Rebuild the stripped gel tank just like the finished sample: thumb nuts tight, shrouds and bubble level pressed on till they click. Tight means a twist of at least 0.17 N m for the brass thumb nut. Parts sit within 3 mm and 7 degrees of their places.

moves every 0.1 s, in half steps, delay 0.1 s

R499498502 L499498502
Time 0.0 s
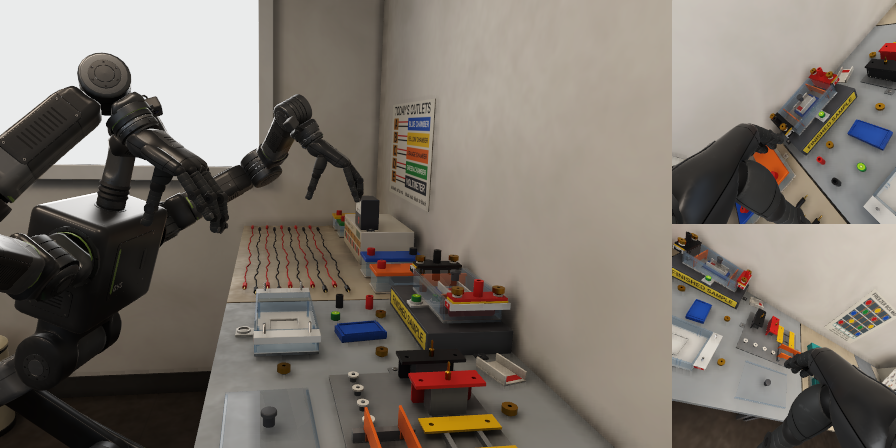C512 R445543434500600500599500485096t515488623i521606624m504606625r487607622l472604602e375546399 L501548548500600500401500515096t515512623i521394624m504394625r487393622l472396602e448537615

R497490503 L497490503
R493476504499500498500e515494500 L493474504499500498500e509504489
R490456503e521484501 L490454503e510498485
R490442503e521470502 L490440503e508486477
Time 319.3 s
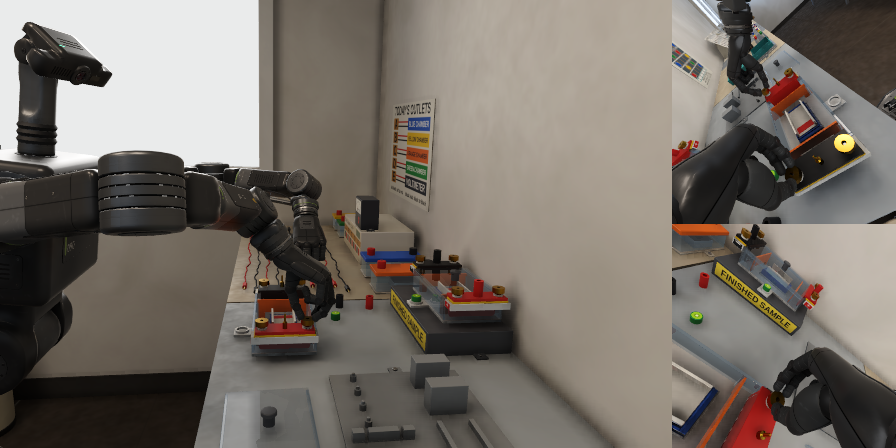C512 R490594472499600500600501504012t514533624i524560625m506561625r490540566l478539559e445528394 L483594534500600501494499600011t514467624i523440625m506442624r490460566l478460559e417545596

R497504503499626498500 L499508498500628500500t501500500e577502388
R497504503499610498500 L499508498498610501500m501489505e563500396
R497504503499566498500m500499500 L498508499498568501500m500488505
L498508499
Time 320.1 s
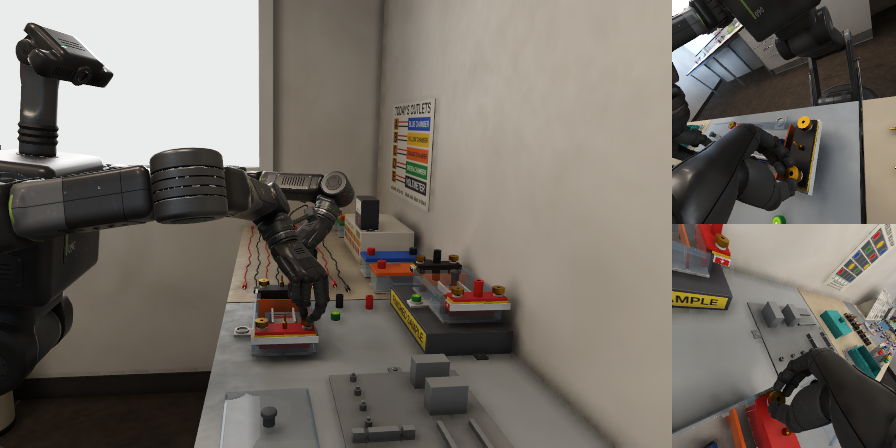C512 R490594473500600500572500431013t519533625i524561625m506562626r490540566l478539559e452528416 L483593534500600500568500573012t515467624i524439625m506441624r490460566l478460559e432545574

R499498502i499499500 L498502499
R499490502502498499500t498500500m500496499 L498496499500498500500m501486505
R499490502502464499500t498500500 L498496499500464500500
R498492501502418499500t498500500e481484431 L497500497500418500500
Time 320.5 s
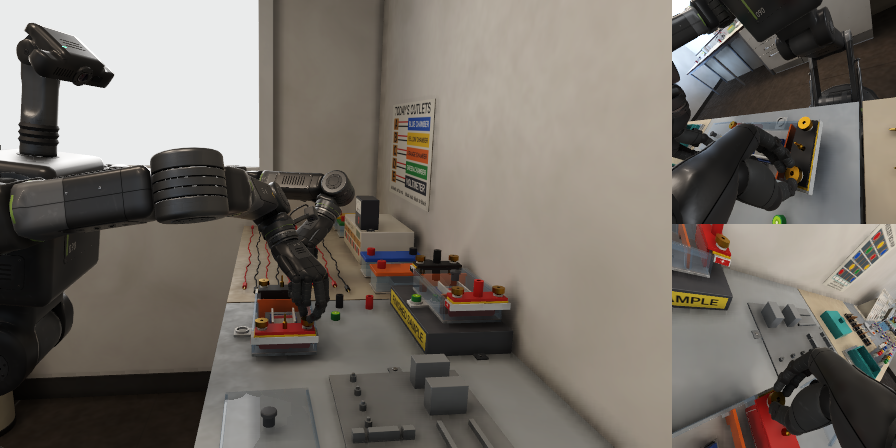C512 R490593473499600500573500432013t517533624i523560625m506562626r490540566l478539559e452528416 L483593534500600501567500574016t515467624i524440625m507432629r490460566l478460559e432545575

R496494499501386498500t498501500 L496498501499386498500m499507498
R494494500501376498500 L494494502499376498500m499511496e423496606
R496498499502378499500m500500499e464516400 L496498501498378499500m499511496
R499500498500384500500i501501500m500502500e462512413 L499498498498382499500e433470572
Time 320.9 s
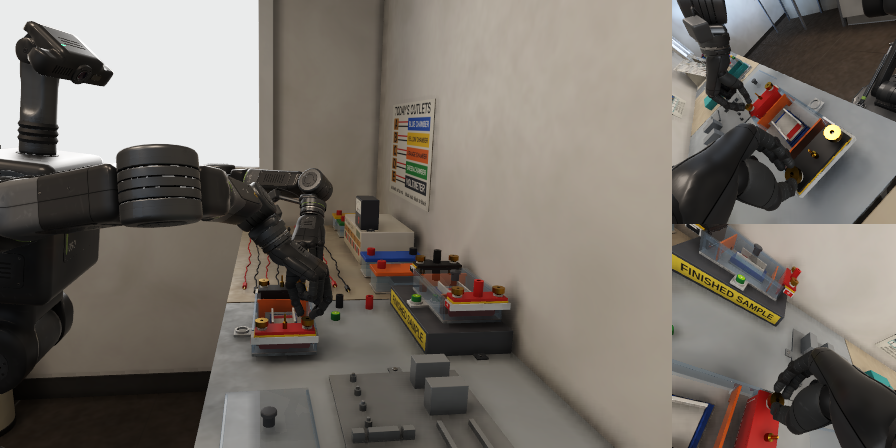C512 R490593473500600500599500487011t515533624i523560625m506558625r490540566l478539559e447526400 L483593534500600502512498599015t515467624i524440625m506434628r490460566l478460559e421545591

R501498498502394499500e466498435 L499496498497394497500
R499498496502406499500 L498494499497406497500
R499500496502414499500 L496498499498414499500e476456517
R500498500502420499500 L498498499498418501500
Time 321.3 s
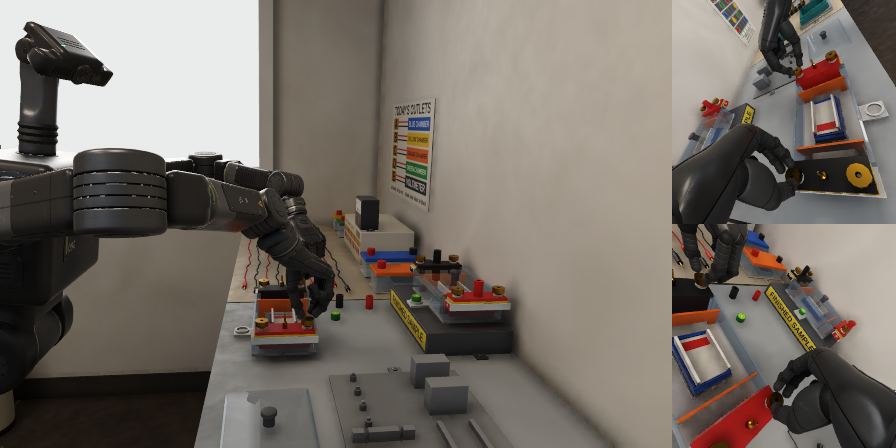C512 R490593472499600499579501561012t515533625i524561625m506560625r490540566l478539559e441527387 L483593534500600501438499579012t515467624i524440625m506440625r490460566l478460559e410539602

R502498499502422499500 L499498498500420500500e499480498
R502498499502420499500e508562498 L498498499500420500500e507514496
R500498500501416498500e515588508 L499498498499416498500
R498500499500406500500e522598527 L499498498499406498500
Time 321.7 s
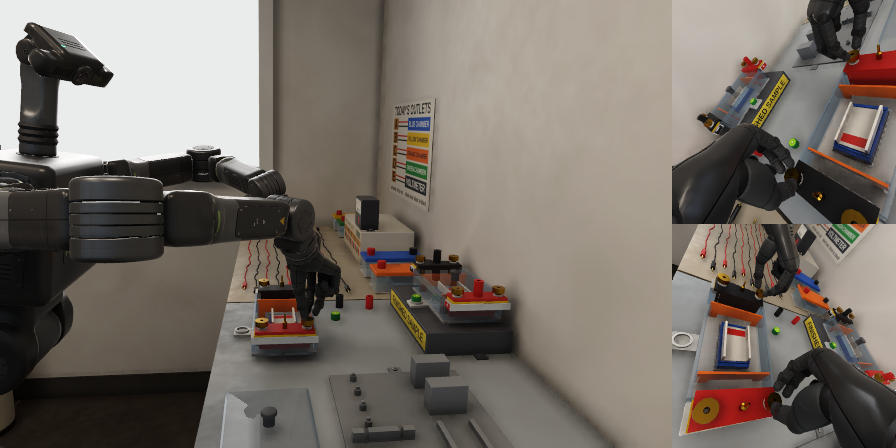C512 R490593473500600500538500592012t515533625i524561625m506560625r490540566l478539559e441533385 L483593534499600501407499537012t515467624i524440625m506440625r490460566l478460559e409535603

R498500499500396500500 L499498498500396500500
R499500498500386500500 L499498498500386500500
R501496502501378498500 L500498500500378500500
R499498502499374498500 L500498500502376499500
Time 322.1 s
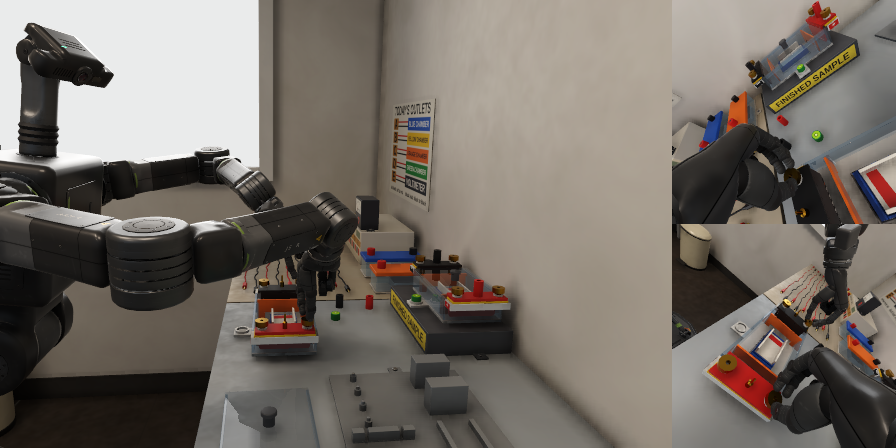C512 R491593472500600500470500595012t515533625i524561625m506560625r490540566l478539559e446548393 L483593533500600500405500468012t515467624i524440625m506440625r490460566l478460559e417535596

R497498503499380498500e537490629 L499498498502380499500e566506407
R496504501498416501500 L498504499502416499500
R498508499498466499500 L496510499501464502500
R497510497498532499500 L494512502501532502500
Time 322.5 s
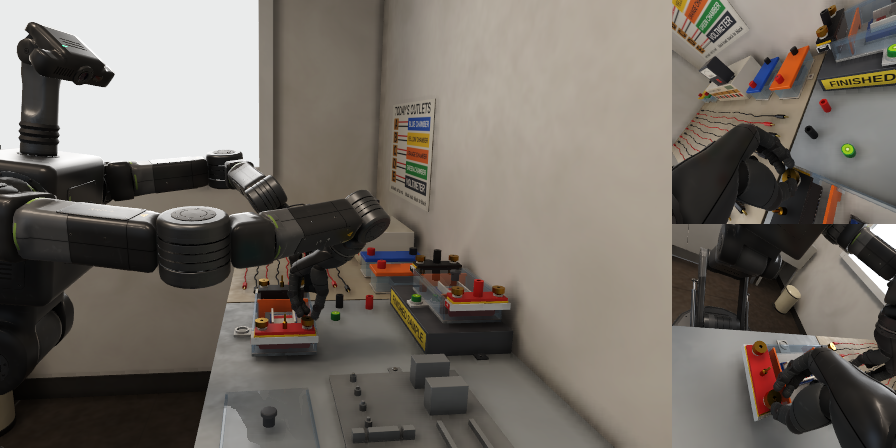C512 R491593473499600501417499556012t515533625i524561625m506560625r490540566l478539559e453548415 L484593533501600500445501416012t515467624i524440625m506440625r490460566l478460559e428536580

R498506499498584499500e478510411 L494510500501586502500
R499504498500616500500 L496508499501618502500
R499504498500626500500i499500500 L496508499501624502500t499500500m501497502
R498504499500622500500t503500500e455490396 L498508501499622502500m501496503
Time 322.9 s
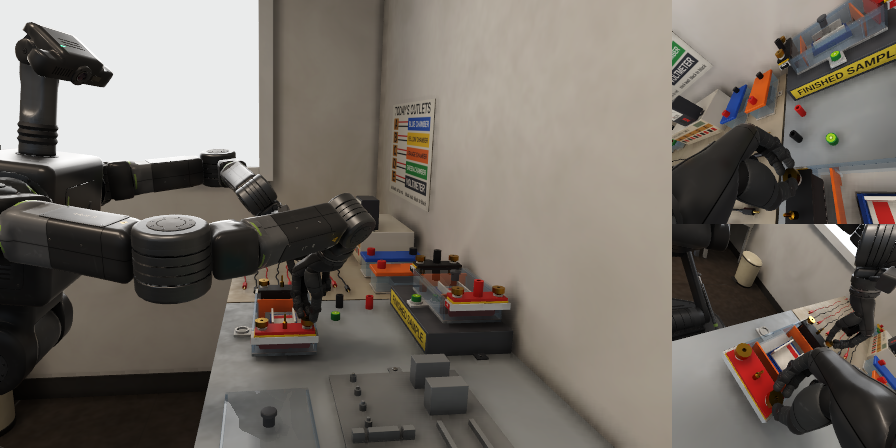C512 R491594473500600500457500590012t513533624i524561625m506560625r490540566l478539559e450549403 L483594533501600501410501456010t516467624i524440625m506442623r490460566l478460559e423536589

R496502499500614500500 L496508501499614502500
R496502501502604499500 L496508501499606502500m501495503
R496502501504598499500t504500500i500499500e476466459 L496508501500598500500t498500500m501494504
R496502501502590499500t504501500m500500501 L499508502498590501500
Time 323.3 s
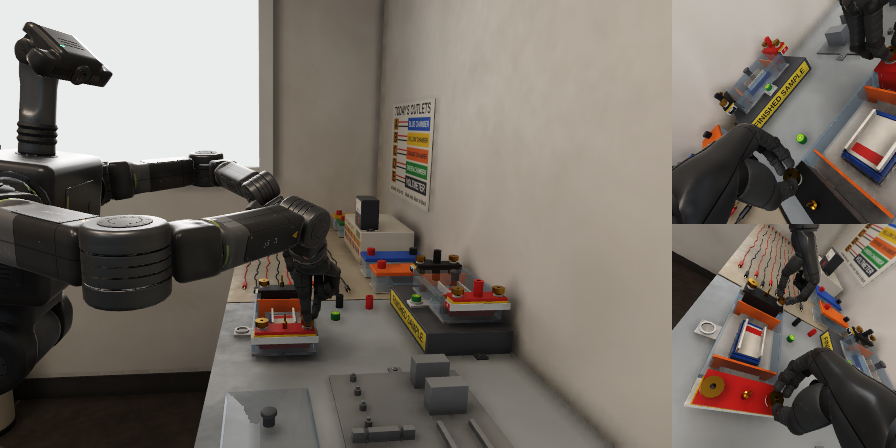C512 R491594472500600499529501596013t513533624i523561625m506560625r490540566l478539559e442546386 L483594533500600501404499527010t516467624i524440625m506442624r490460566l478460559e411538601

R496502501502588499500e494460491 L499508502498588501500m501493504
R495502504502586499500t504501500 L499508502498586501500m501492504
R495502504502584499500t504501500 L501508502498586501500m500491504e515520488
R495504504500590500500t504501500m500500499 L501508502498592501500e531522475
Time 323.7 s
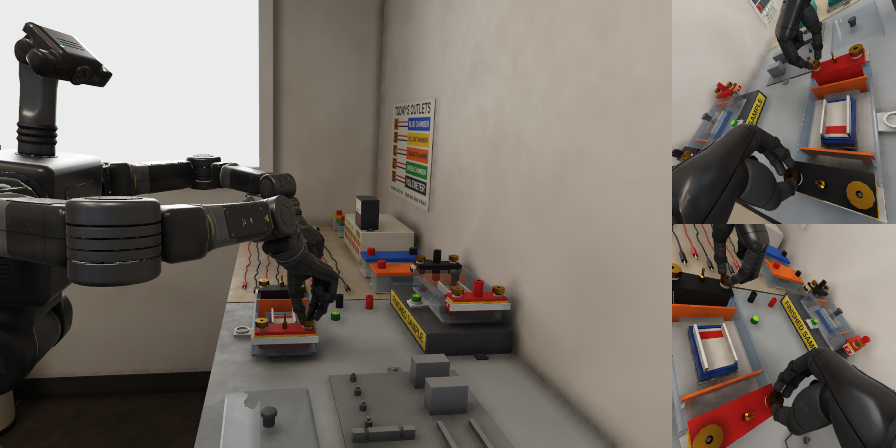C512 R490594472500600500576500565013t514533624i523560625m506560626r490540566l478539559e440539384 L483594533500600501433499575010t515466624i524440625m507443624r490460566l478460559e409541603

R497502505500598500500 L501508502500600500500m500490505
R497504505500606500500t504501500e536488571 L502508501498606501500m500489505
R498502507502614499500i501499500 L502508499498616501500m501488505
R499502504499622498500t505501500 L502508499498624501500m501487505
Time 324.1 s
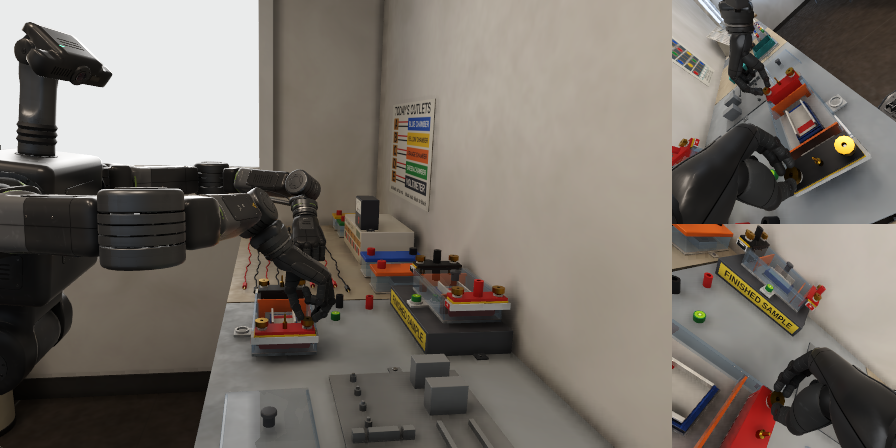C512 R490594472499600500600501506012t514533624i523561625m506561625r490540566l478539559e445537392 L483594534500600501492499600010t514467624i524440625m506443624r490460566l478460559e416545597

R499504504499628498500i500499500e539508614 L501508498500628500500t501500500m501487505
R499500502499614498500t502502500e528494604 L499506496501614502500m501486506e569494390
R496494501499572498500i499500500m500498500 L499500496501572502500
R496488501499516498500t501502500e501474518 L499494496500518500500m501486506
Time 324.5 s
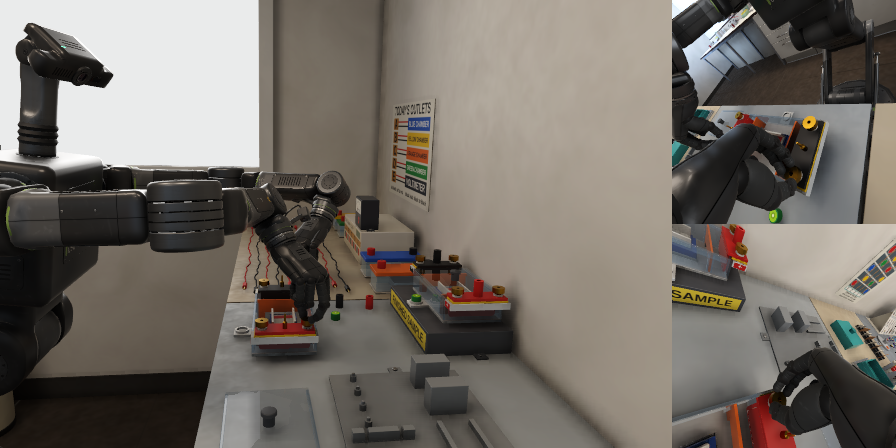C512 R490594473500600501576501435013t517533624i524560625m506562625r490540566l478539559e452537411 L483594534500600501563500577011t515467624i524439626m506442624r490460566l478460559e430546578

R496490501500452500500t500502500m500497500e490478463 L497496497499452498500m500486505
R496492499500404500500t499500500m500497499e478490419 L495498497499404498500
R495496497500380500500t497499500m500496499 L494498502499380498500m500503498
R498496499501376498500 L498494501498376499500i500499500m500510496
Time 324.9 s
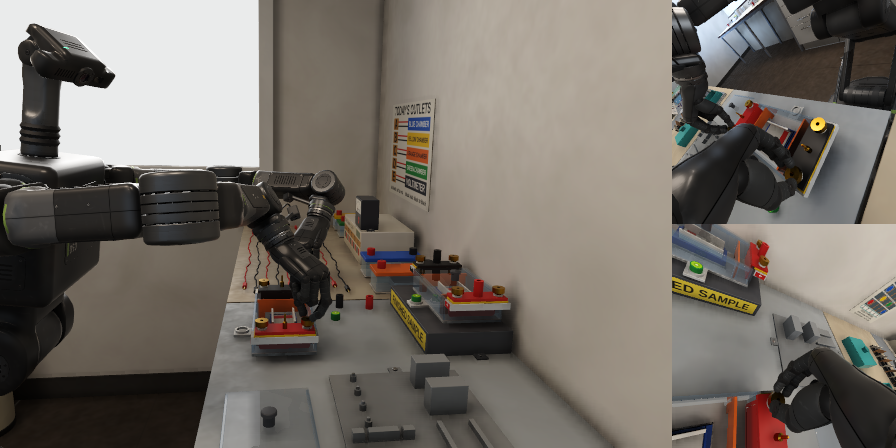C512 R490593473499600500594501465011t518535624i523560625m506561626r490540566l478539559e451533407 L483593534500600502533499594017t515467624i524440625m507428630r490460566l478460559e427546583

R499498498501376498500m500499500e459512403 L498498499498376499500m500510496e424482585
R499498498502382499500m500502500 L499496498497380497500m499506498e438448562
R499498498502396499500 L499496498497394497500e451418540
R499498498502412499500 L498496499498410499500
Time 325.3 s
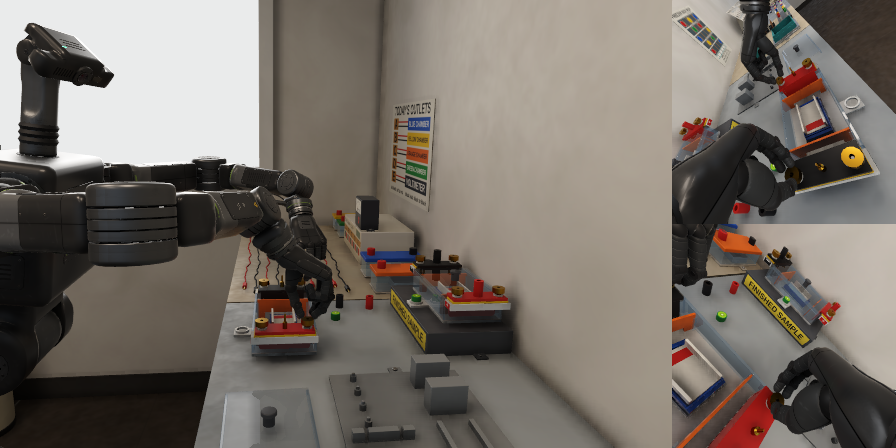C512 R490593473499600499590501543011t515534624i523560625m506559625r490540566l478539559e443535389 L483593534500600502456498590013t515467624i524440625m506439626r490460566l478460559e413542600

R501498498502420499500 L498498499498418499500m500501500
R501498498502422499500 L498498499498422499500
R501498498501424498500 L498498499498424501500
R500498500499424498500e509518512 L498498499500424500500e511488487
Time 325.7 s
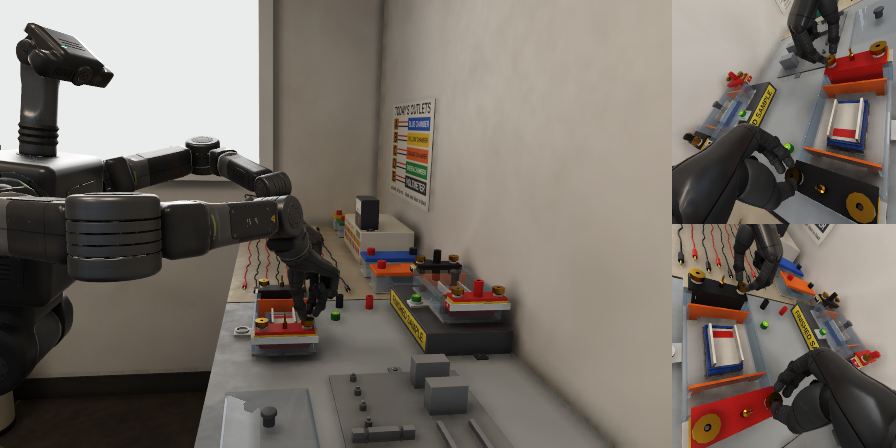C512 R490593472500600500555500583011t515534624i523560625m506560625r490540566l478539559e440538384 L483593534500600500416500554012t515467624i524440625m506440626r490460566l478460559e409529602

R500498500500418500500 L499496498500418500500
R498498501500408500500 L499498498499408498500
R498500501500400500500e532530558 L499496498499400498500
R498500501499388498500 L499498498500388500500
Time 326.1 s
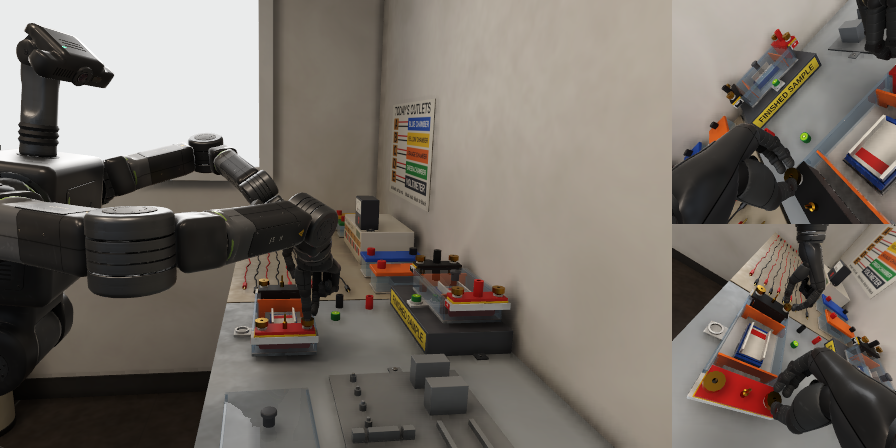C512 R491593472500600500503500600011t515534624i523560625m506560625r490540566l478539559e443543387 L483593533500600500400500501012t515467624i524440625m506439626r490460566l478460559e412527598

R498498501500380500500 L500498500500380500500m500501499e568484413
R499498502500374500500 L500498500500374500500
R499498502500384500500 L499498498502384499500
R496498501500424500500 L497498497502424501500
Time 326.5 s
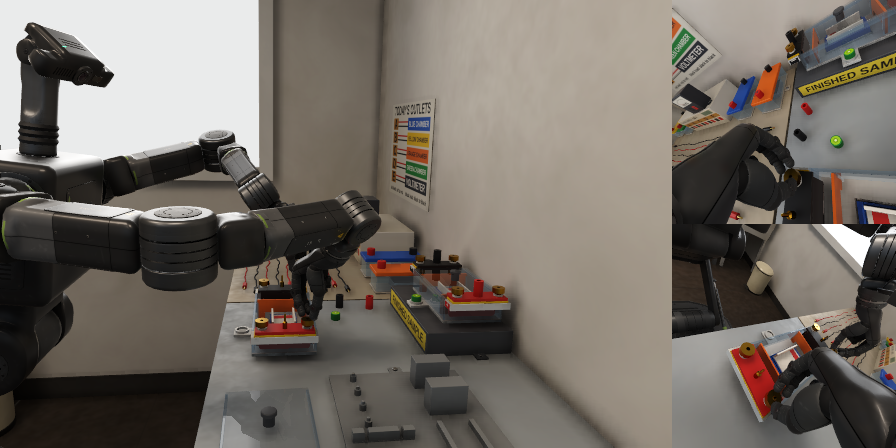C512 R491593473500600501431500573011t515534624i523560625m506560625r490540566l478539559e451546405 L483593533500600500428500430012t515467624i524440625m506440625r490460566l478460559e424525584

hold
L496496501500492500500
hold
hold
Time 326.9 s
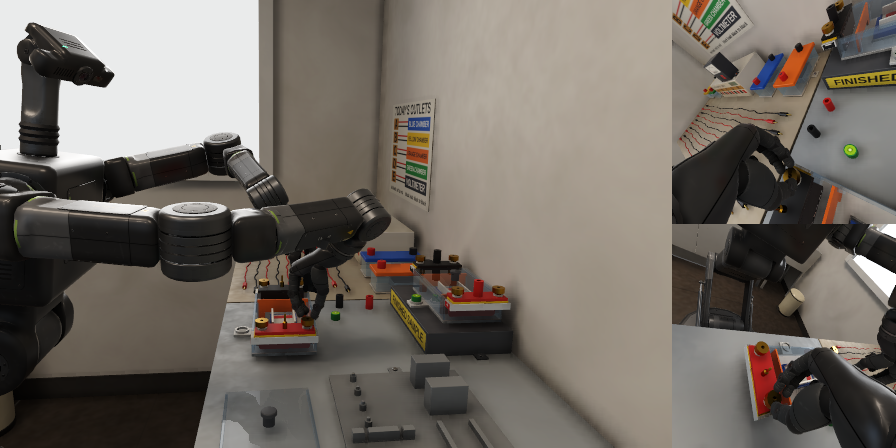C512 R490593473500600501416499555011t515534624i523560625m506560625r490540566l478539559e453546416 L483593533500600500447501415012t515467624i524440625m506440625r490460566l478460559e428526576

R500500500 L498500501
R500506500e501496504 L498506501
R498512501499506498500 L498512501500508500500
R498510499499546498500 L498510501500548500500e482500532
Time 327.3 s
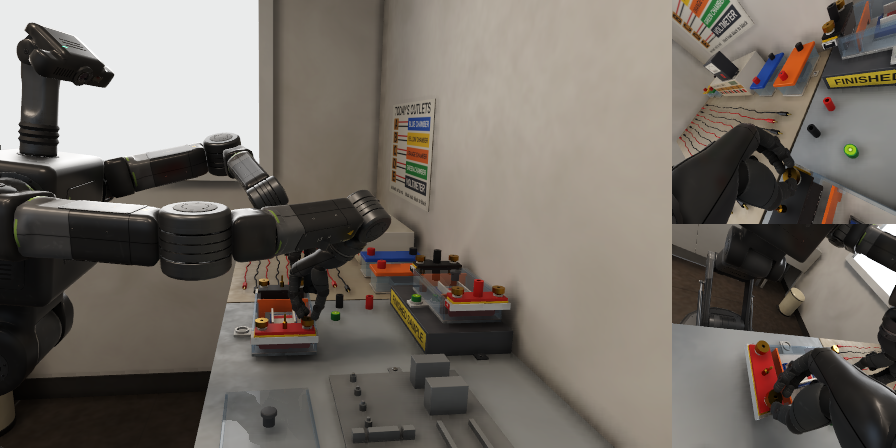C512 R491594473500600500417499555011t515534624i523560625m506560625r490540566l478539559e453546416 L483593533500600500447501415012t515467624i524440625m506440624r490460566l478460559e428526577

R498508499500590500500 L498508501499590502500m500499501e459492563
R499506498500620500500i501501500m500501502 L498508499499620502500e441496587
R499506498500626500500i501502500 L498508499500626500500m501497503e432510593
R498506499501618502500m500502502 L498506501500618500500t499500500m501496503e437516579
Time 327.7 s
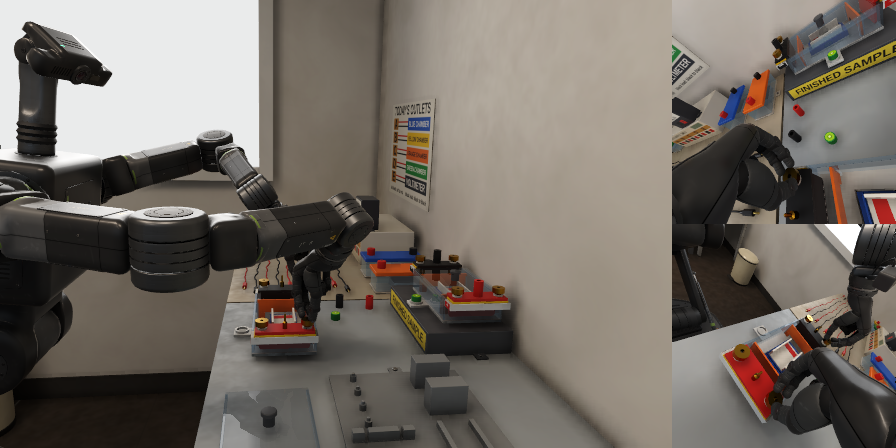C512 R490594473501600500460501592011t515533624i524559625m506559624r490540566l478539559e449546402 L483594533500600500409500458011t516467624i524440625m506443623r490460566l478460559e422525586

R498506499502610501500 L498506501500610500500m501495504e446510560
R498508499502598499500m500503503e469456446 L498508501498600501500m501494504e456504543
R498508499500588500500m500504503 L496508501498590501500m501493504e471506529
R496506499501582502500 L499508502498582501500m501492504
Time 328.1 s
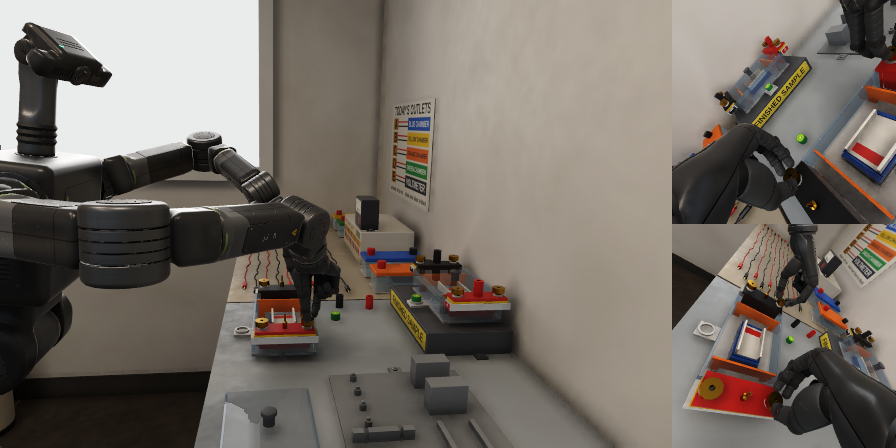C512 R491594473501600500528500596011t514533624i524561625m506558624r490540566l478539559e442540387 L483594533500600501404500526011t515467624i524440625m506443624r490460566l478460559e412526598

R496508499501578502500 L499508502500578500500t499500500m501491504
R496508499501576502500t501500500m500505503e500494500 L501508502500576500500m501490505e501550510
R498508499500576500500e506506509 L501508502500578500500m500489505e508570506
R499508498500580500500m500505502e514506519 L502508499498580501500e516580498
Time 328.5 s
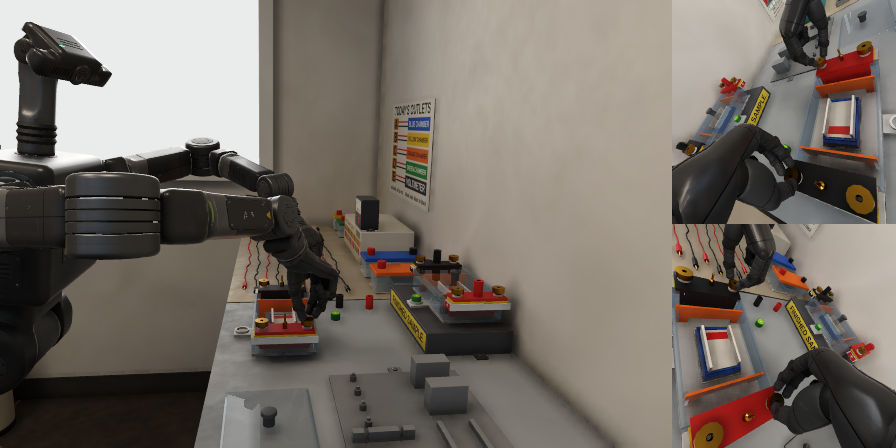C512 R490594473500600500571500570012t515533624i524561625m506559625r490540566l478539559e440533385 L483594534500600501429499570010t515467624i524440625m507444624r490460566l478460559e409530602

R499510498499592502500e523496539 L502506499499590502500m500488505e532590479
R499510498499604502500e533496561 L502508499499604502500m500487505
R499508498501614502500e539494581 L502508499499616502500m501486505
R499508498500622500500e541498597 L501508498500624500500
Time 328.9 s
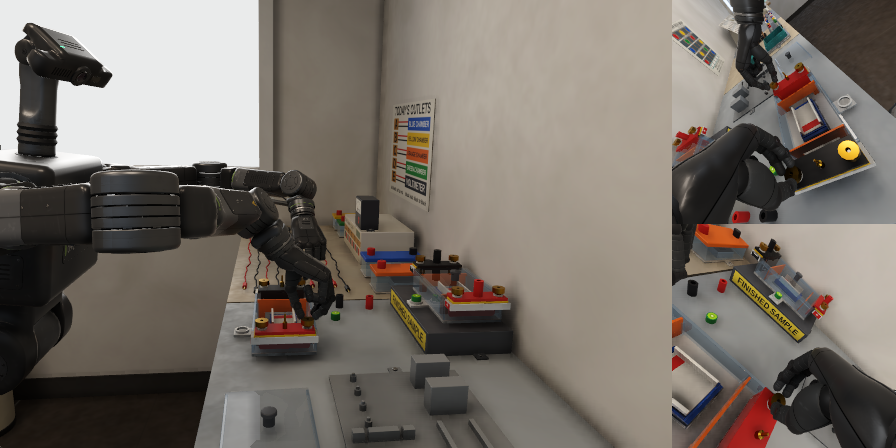C512 R490594473500600500599500516012t515533624i524561625m506561625r490540566l478539559e444533391 L483594534500600501482499598011t515467624i524439625m506443624r490460566l478460559e415545599

R499508498500626500500m500504503e539498612 L501508496500626500500m501486506
R498508499499628502500 L500508494501628502500i500501500m501486506
R495504497499596502500 L498504494501596502500
R493498498m500503502 L496498495501548502500m500486505
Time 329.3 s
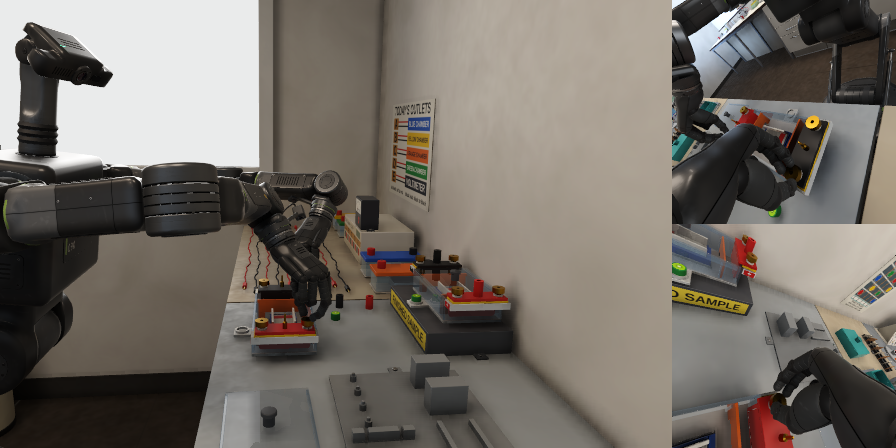C512 R491593473501600501580500439012t515533624i524561625m506562626r490540566l478539559e451532410 L484594534500600500559500581012t514467624i524439625m506441625r490460566l478460559e429546580

R493496498501482502500 L497496497502482499500t501500500i500501500e491496519
R493498498500426500500 L495498497502426499500i500502500
R495498495500388500500m500501501 L496498499502388499500i500501500m500501500
R495498497500374500500m500501501 L496498499499374498500i500499500m500510497
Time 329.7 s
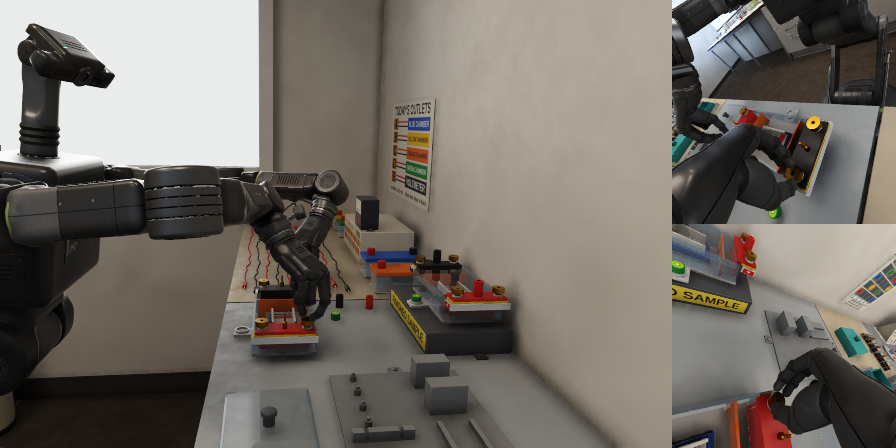C512 R490593473500600500584500446013t515533624i524561625m506562626r490540566l478539559e451532410 L484593534500600501552499585018t515467624i524440625m506428629r490460566l478460559e429546580

R499498498500376500500m500500501 L498498499498376499500m500511496
R499498498502384499500m500498498e460512414 L498498499498384499500e433480572
R499498498502392499500m500497498 L498496499498392499500
R498498499502402499500 L498496499499402498500
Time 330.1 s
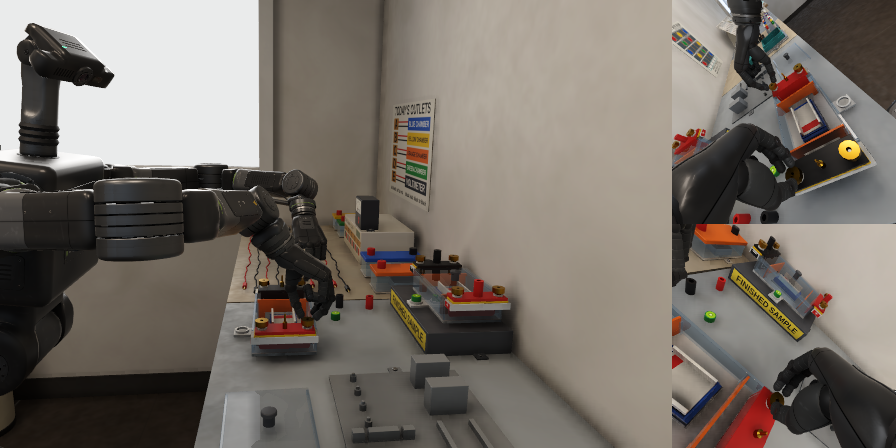C512 R490593473499600499594501533013t515534624i524561625m506562626r490540566l478539559e444534391 L483593534500600501466499594013t515467624i524440625m506439626r490460566l478460559e415546598

R499498498502410499500 L498498499498410499500m500501500
R501498498502414499500 L498498499498414501500
R501498498502416499500 L498500499498414501500
R500498500502416499500 L498498499500414500500
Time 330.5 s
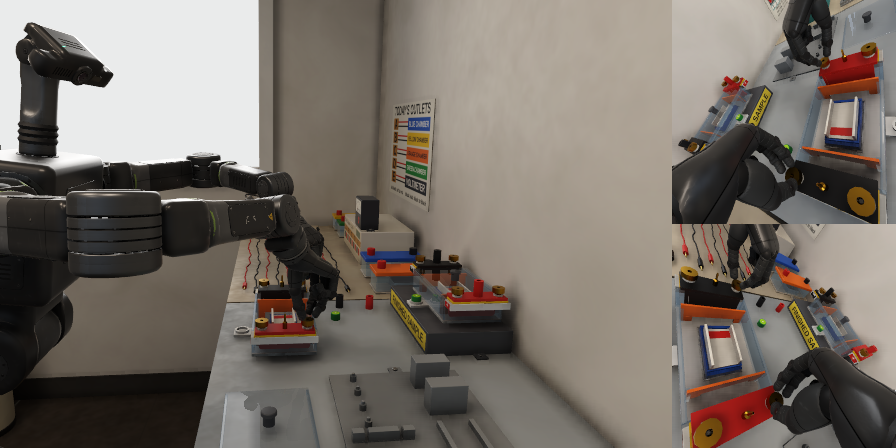C512 R490593472499600500559501580012t515533624i524561625m506560625r490540566l478539559e440537384 L483593534500600500419500559013t515467624i524440625m506440626r490460566l478460559e409540604

R500498500502412499500 L499498498500412500500
R498498501499406498500 L499496498500406500500
R498498501499400498500 L499498498500400500500
R498500501500388500500 L499498498499390498500
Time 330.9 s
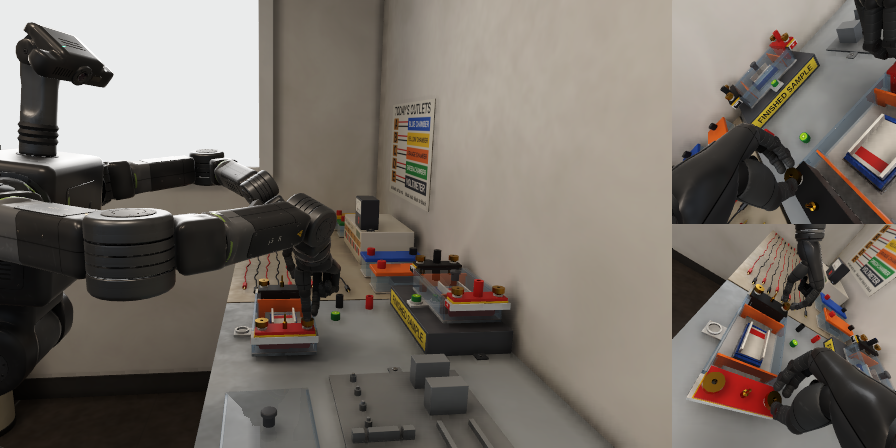C512 R490593472500600500505500600012t515533624i524561625m506560625r490540566l478539559e443543387 L483593534499600500400499503012t515467624i524440625m506440626r490460566l478460559e412537601

R500500500500380500500e545514604 L500500500502380499500e571494418
R499498502500374500500 L500498500502374499500
R499498502500380500500 L499498498502380501500e565494405
R496504501500420500500 L497506497500420500500e542490433
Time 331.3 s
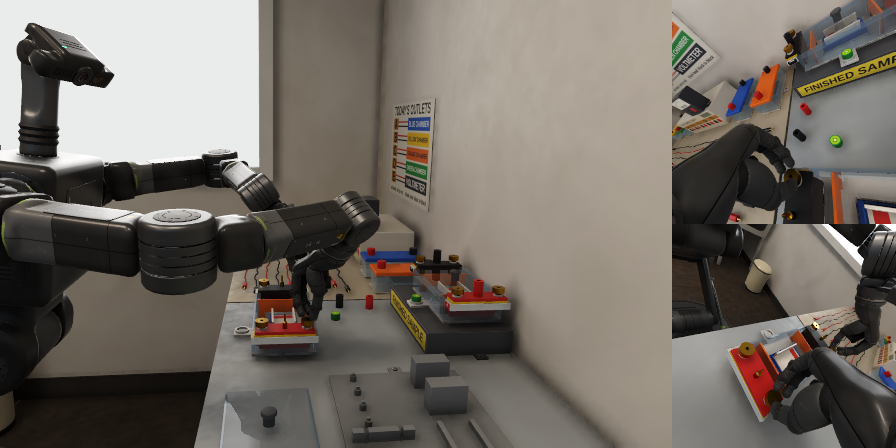C512 R491593473500600501432500574012t515533624i524561625m506560625r490540566l478539559e451547405 L483593533500600500427500432012t515467624i524440625m506440626r490460566l478460559e424536587

R498510499498472499500 L496512499500472500500
R497510497498538499500 L494512500501538502500e484492525
R497506497498590499500e477506407 L494510500501588504500e458504565
R497504497500620500500i500500501 L496510499501618504500m500499501e439506587
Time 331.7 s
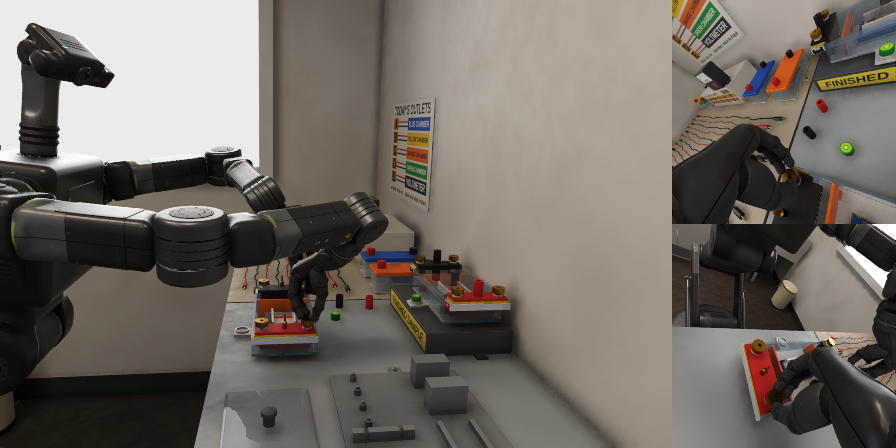C512 R491594473500600500427500568012t514533624i524560625m506560625r490540566l478539559e453547413 L483594534501600501433501426012t516467624i524440625m506441624r490460566l478460559e428534581

R498504499500628500500t501500500 L496510499499626502500t499500500e431516589
R498504499500622500500e456482400 L496508501499624502500m500497502e431514581
R498504501502614499500t502500500i499500500e461448424 L496508501499616502500e439514564
R496504501502604499500i499501500e468420451 L497508503500606500500t498500500m500496503e452512546
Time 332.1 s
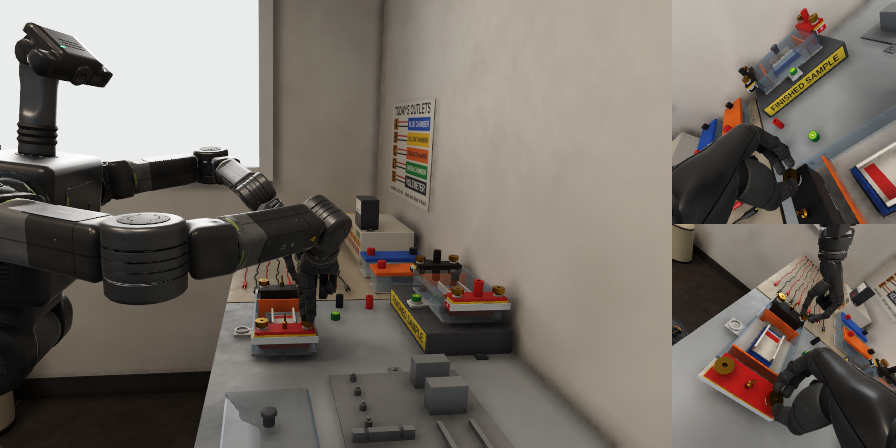C512 R491594472500600499498501600012t513533624i524560625m506560625r490540566l478539559e445546392 L483594533500600501400500496011t516467624i524440625m506442624r490460566l478460559e416535596

R496504501502590499500t503501500 L497508503498590501500e469512529
R496504501502582499500 L499508504498582501500m501495503e482516517
R496504501502578501500t504502501e493442504 L499508504498578501500m501494503e490508509
R494504502502576501500t505502500i501501500 L499508502498578501500m501493504
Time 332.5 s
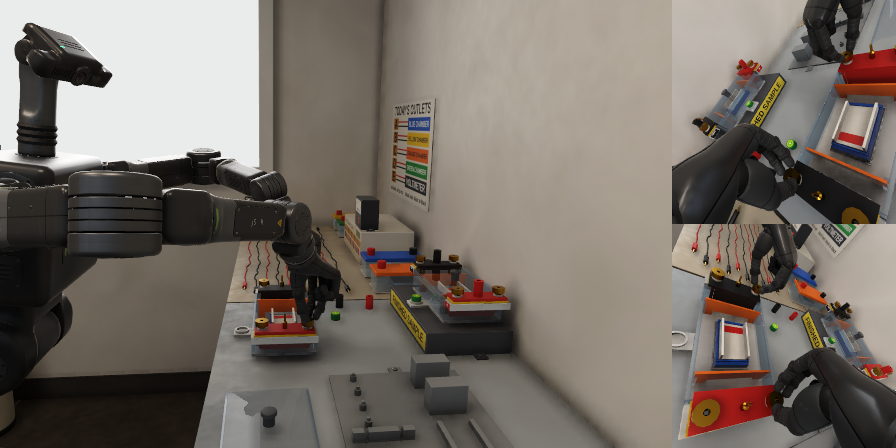C512 R491594472500600500554500584013t513532624i523560625m506560625r490540566l478539559e441533385 L483594533500600501415499553011t515467624i524440625m506443624r490460566l478460559e409537603

R495504504500576500500 L501508504500576500500
R495504504500580500500 L501508502500580500500m501492504
R497504505500588500500t505501500e520484544 L501508502498590501500t499500500m500491504e515528486
R497504505502598499500i500499500 L501508502498600501500m500490505e548534456
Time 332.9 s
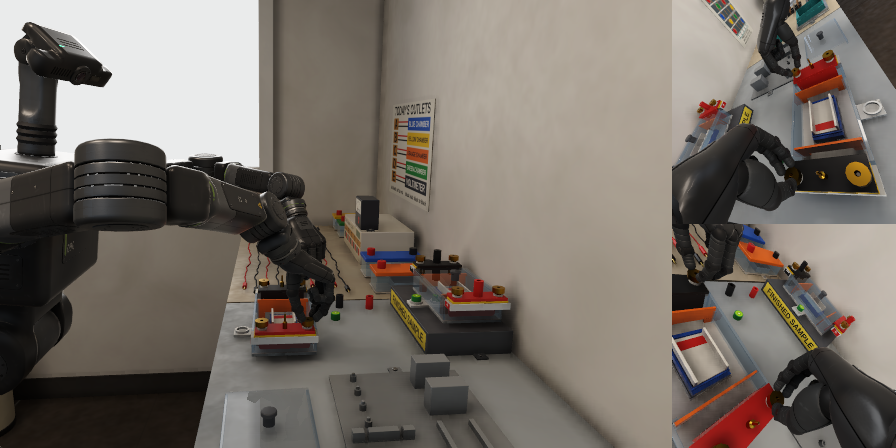C512 R490594472499600500589501546013t514533624i524561625m506560625r490540566l478539559e441525389 L483594534500600501452499588010t515467624i524440625m506443624r490460566l478460559e411540602

R497502505501610498500t506501500 L502508501498610501500m500489505e560532438
R498502507499620498500t506502500 L502508499499620502500e574528413
R499504504499626498500 L501508498499626502500m501488505e581514393
R499504502500626500500 L499508496501628502500t501500500m501487505e577506379
